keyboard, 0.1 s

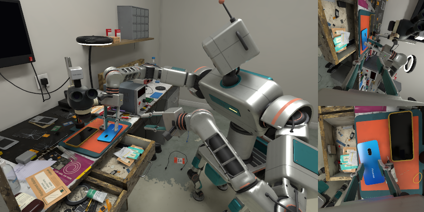R -239 505 795, -6 97 -25, -98 -1 22, 48. L -39 392 669, -75 35 56, -28 -94 20, 42. Camera 654, 1 43 90, 100 -3 0

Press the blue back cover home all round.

R> d1 f3 w5 i1
